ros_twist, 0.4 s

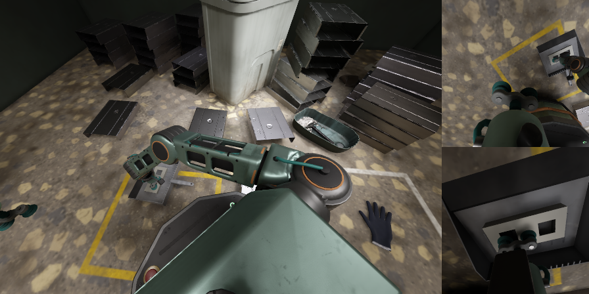R 554 50 23, 1 -1 -100, 65 -76 1, 0. L 480 320 396, 0 0 -100, 0 -100 0, 40. Camera 104 -45 812, 43 -35 -83, -63 -78 0

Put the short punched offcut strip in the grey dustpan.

right_twist: {linear: {x: -0.001, y: 0.000, z: -0.002}, angular: {x: -0.01, y: 0.00, z: -0.02}}
right_gripper: {position: 0.040}
left_twist: {linear: {x: 0.000, y: 0.000, z: 0.000}, angular: {x: 0.00, y: 0.00, z: 0.00}}
left_gripper: {position: 0.040}
